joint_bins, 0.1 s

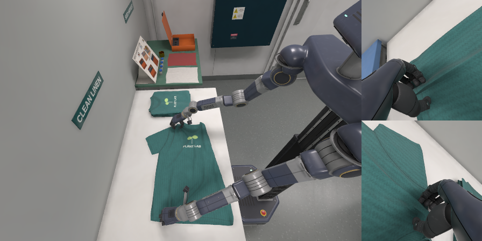R joints 34 34 -42 41 31 -32 -11, 609 -319 15, 2 0 -100, 100 0 2, 32, tips 15 27 123, 21 73 125, 4 75 124, -12 73 122, -27 75 110. L joints 1 38 29 32 1 -32 -30, 644 272 16, 3 0 -100, -100 1 -3, 32, tips 15 -27 123, 21 -73 125, 4 -75 125, -13 -73 122, -27 -75 109. Torso joints 743. Base. Camera 539 427 1030, 4 -62 -78, -100 1 -5

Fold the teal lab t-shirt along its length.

128 128 128 129 128 128 128 27 128 127 129 128 128 128 128 127 128 128 125 128 128 127 128 128 127 128 129 128 128 128 21 128 131 129 128 128 128 128 129 128 128 131 128 128 130 128 128 128 128 128
